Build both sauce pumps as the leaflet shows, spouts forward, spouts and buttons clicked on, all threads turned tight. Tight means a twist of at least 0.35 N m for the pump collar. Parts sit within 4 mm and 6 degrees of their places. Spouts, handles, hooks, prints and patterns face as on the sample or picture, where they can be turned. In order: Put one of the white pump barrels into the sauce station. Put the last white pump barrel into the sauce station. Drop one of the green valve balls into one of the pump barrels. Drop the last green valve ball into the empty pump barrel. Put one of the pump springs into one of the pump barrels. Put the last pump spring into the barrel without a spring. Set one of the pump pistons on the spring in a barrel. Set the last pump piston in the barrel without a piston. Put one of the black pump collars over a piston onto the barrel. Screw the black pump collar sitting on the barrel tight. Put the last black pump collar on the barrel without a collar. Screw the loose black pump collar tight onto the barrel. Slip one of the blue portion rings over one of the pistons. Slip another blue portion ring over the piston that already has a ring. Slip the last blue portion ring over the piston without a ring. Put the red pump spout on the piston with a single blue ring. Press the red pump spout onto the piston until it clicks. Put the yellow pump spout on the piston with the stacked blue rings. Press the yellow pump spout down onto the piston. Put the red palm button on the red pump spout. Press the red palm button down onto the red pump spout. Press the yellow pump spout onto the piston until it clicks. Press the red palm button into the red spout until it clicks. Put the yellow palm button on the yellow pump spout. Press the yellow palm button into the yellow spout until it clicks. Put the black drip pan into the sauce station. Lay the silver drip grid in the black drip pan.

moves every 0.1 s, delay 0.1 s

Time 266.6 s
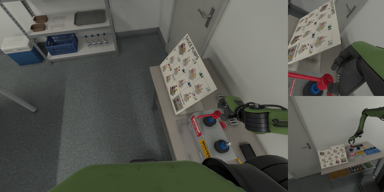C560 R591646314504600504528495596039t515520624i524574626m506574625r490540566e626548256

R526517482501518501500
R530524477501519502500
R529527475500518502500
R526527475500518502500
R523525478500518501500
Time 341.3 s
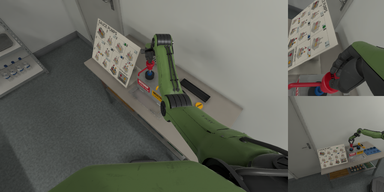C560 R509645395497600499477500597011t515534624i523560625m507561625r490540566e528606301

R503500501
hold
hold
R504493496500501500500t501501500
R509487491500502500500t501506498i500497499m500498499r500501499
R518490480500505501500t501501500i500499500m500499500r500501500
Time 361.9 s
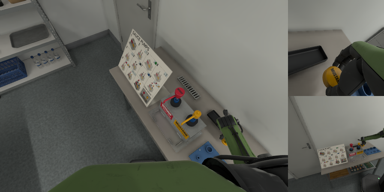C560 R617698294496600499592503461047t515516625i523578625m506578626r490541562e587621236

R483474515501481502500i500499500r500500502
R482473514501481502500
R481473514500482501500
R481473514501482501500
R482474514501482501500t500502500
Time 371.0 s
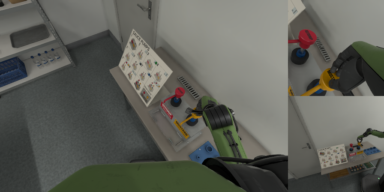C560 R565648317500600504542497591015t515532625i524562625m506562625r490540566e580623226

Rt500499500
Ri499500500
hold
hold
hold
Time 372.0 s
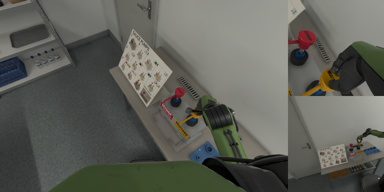C560 R566648317501600503542497591015t515532624i523561625m506562626r490540566e580623227

R504503499499499499500
R504503500499499498500
R504502500
R503500501
R503496501500501500500
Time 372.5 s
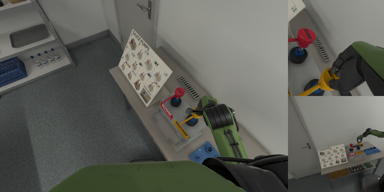C560 R566648316502600501541498591013t515533624i523561625m506561625r490540566e580623227

R502491501500502500500
R501489500500502500500
R500493500
R500498500500501500500
hold
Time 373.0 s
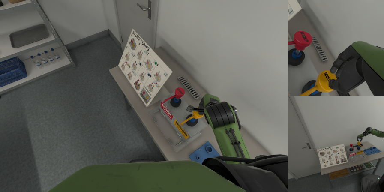C560 R567645316503600501544498590013t515533624i523561625m506561625r490540566e581623229

hold
R502494502500502500500t500496500i500504500m500504500
R507489504500506500500
R517495509499510499500
R528506514499514499500
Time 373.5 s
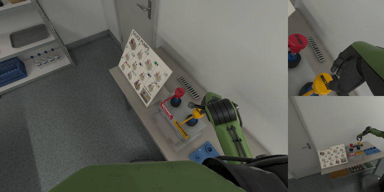C560 R571643318503600500551498586021t515529624i523565625m506565625r490540566e584622233

R536513517499516499500
R541516517499517499500
R543516516500518499500
R542514516501517499500
R540513514500516499500
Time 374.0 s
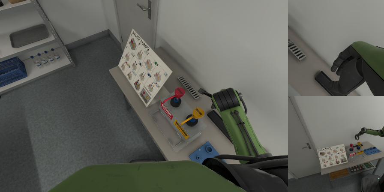C560 R589650326505600498574498567021t515529624i523565625m506565625r490540566e590619240

R536511512500514499500
R528508509500511499500
R520505506500507499500
R510502503500504499500
R503500500
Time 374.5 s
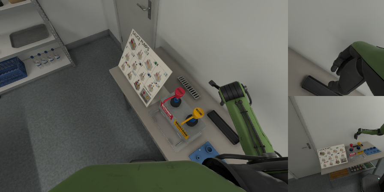C560 R604655331505600497586497550021t515529624i523565625m506565625r490540566e593616247

R500499499501500500500
hold
hold
B499500501
B491500506
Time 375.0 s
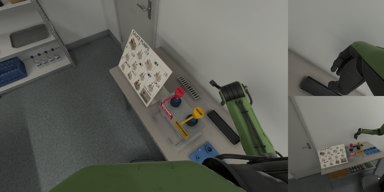C560 R605655331505600498587497550021t515529624i523565625m506565625r490540566e593616247

B477500517
R500499497500500500500 B462499528
R499497495 B452498537
B447498539
B448498537
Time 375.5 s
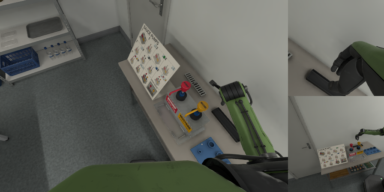C560 R605655332505600497587497550021t515529624i523565625m506565625r490540566e593616248

B454499533
B466499525
B481500514
R500502503
hold
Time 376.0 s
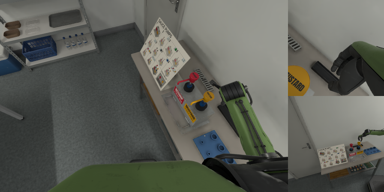C560 R605655332505600498587496550021t515529624i523565625m506565625r490540566e593616248

hold
hold
hold
hold
hold
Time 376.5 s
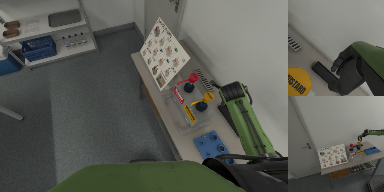C560 R605655332505600497587497550021t515529624i523565625m506565625r490540566e593616247

hold
R500501501
R500505500e500505500
R500512499e500513500
R499520499e500519500
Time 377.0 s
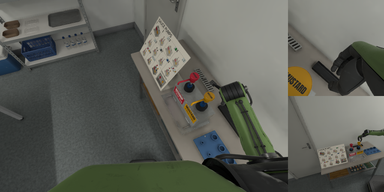C560 R605655332505600497587497550021t515529624i523565625m506565625r490540566e593616247

R500525501e499522499
R500526501e499523500
R499523500e500522500
R499517500e501521501
R499508500e501513501
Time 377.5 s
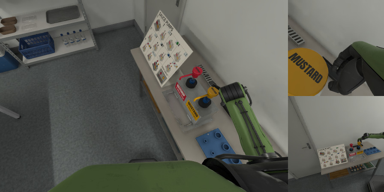C560 R605656331505600497587497550021t515529624i523565625m506565625r490540566e593616247

hold
hold
hold
hold
R508506503500503500500
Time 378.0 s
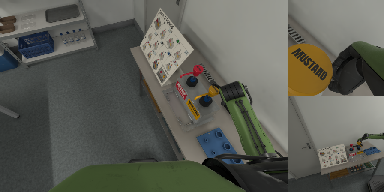C560 R605655332505600497587497550021t515529624i523565625m506565625r490540566e593616247

R518511507499507500500
R528514512498511501500
R536517514499513501500
R540523509500514501500
R541528501501513500500
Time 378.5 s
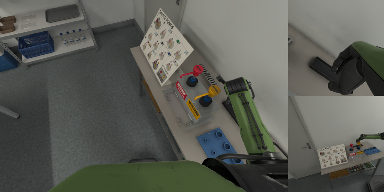C560 R618662337503600495594499534021t515529624i523565625m506565625r490540566e593615254

R538532490502511500500
R533535483503508499500
R528535480504506499500
R524532482503503500500
R515526488502499500500
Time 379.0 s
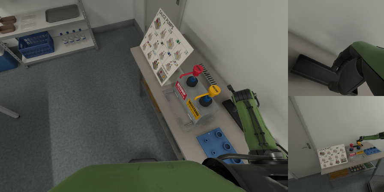C560 R637683330502600499598498518021t515529624i523565625m506565625r490540566e594614256

R506519494501496500500
R502510497
R500502499500499500500
R500499500
hold
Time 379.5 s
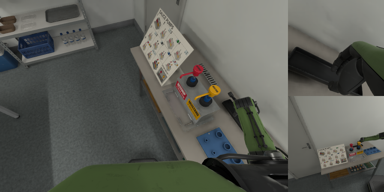C560 R639688328501600499598499522021t515529624i523565625m506565625r490540566e593615256

R500500500
R500505499500497500500
R500511499500494500500
R501516498500493500500
R501518498500493501500
R500516499501493501500
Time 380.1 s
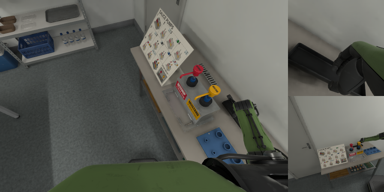C560 R639692328501600499596499528021t515529624i523565625m506565625r490540566e592615256

R500512499501495500500
R500507498500497500500
hold
hold
R500499500
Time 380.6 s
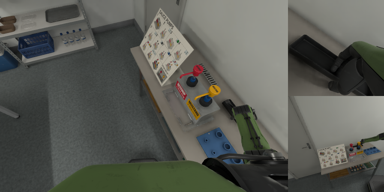C560 R639698327501600500593499536021t515529624i523565625m506565625r490540566e591616256

hold
hold
R501500500
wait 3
Rt500505500i500495500m500495500
hold
Rt500505500i500495500m500495500
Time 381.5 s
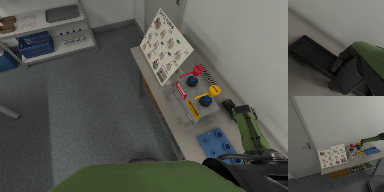C560 R639698327501600500593499536014t515532624i523561625m506562625r490540566e591616257

Rt500504500i500495500m500495500
Rt500504500i500495500m500495500
Rt500504500i500495500m500495500
Rt500504500i500495500m500494500
Rt500504500i500495500m500495500
